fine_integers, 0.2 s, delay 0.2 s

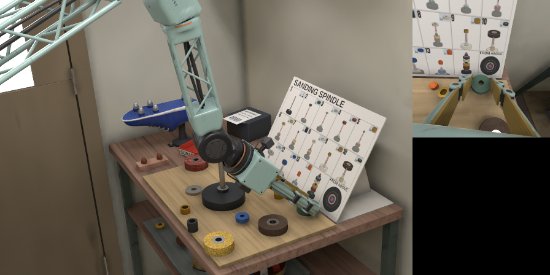R 996 109 42, 72 -10 -68, -13 -99 0, 58. Camera 225 -1036 858, 36 84 -41, 90 -43 -8
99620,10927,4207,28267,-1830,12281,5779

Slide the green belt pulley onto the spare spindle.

99174,11436,7850,28278,-1829,12283,5455
